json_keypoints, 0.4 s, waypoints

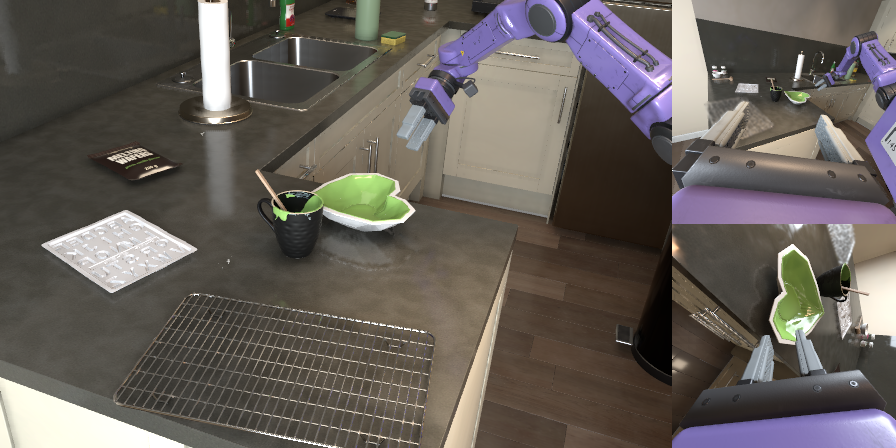R 309 -700 130, 67 32 -68, 67 15 73, 33. L 393 104 310, 26 -96 -7, -96 -26 -6, 94. Camera 985 447 645, -36 -80 -48, -92 39 4
{"right": {"points": [229.3, -737.8, 210.9, 291.5, -703.5, 110.6, 326.9, -695.8, 149.2]}, "left": {"points": [361.5, 220.1, 318.6, 337.6, 89.9, 306.7, 447.6, 119.0, 313.6]}}

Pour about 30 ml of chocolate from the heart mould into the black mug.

{"right": {"points": [238.8, -749.0, 179.9, 305.7, -716.4, 82.1, 336.5, -701.5, 122.5]}, "left": {"points": [361.6, 220.5, 318.6, 337.7, 90.4, 306.8, 447.7, 119.5, 313.7]}}
